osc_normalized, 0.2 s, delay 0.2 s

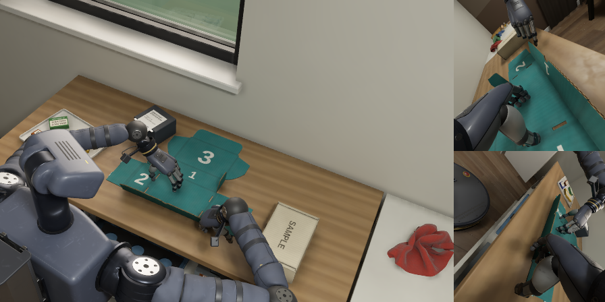R 467 -200 823, 26 -19 -95, -1 98 -20, 53, tips 15 0 124, 15 93 125, 6 44 75, -10 40 66, -21 39 59. L 560 80 796, 2 -1 -100, -14 99 -1, 74, tips 8 -2 124, 19 -91 125, 3 -90 125, -12 -84 122, -28 -87 110. Base. Camera -410 -649 2160, 64 33 -70, 52 -85 8

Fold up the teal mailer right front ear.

[0.167, 0.045, 0.053, -0.006, -0.001, -0.001, -0.11, 0.000, 0.000, 0.000, 0.000, 0.000, 0.000, 0.000, 0.000, 0.000, 0.000, 0.000, 0.000, 0.000, 0.000, 0.000, 0.000, 0.000, 0.000, 0.000, 0.000, 0.000, -0.22, 0.000, 0.000, 0.000, 0.000, 0.000, 0.000, 0.000, 0.000, 0.000, 0.000, 0.000, 0.000, 0.000, 0.000, 0.000, 0.000, 0.000, 0.000]
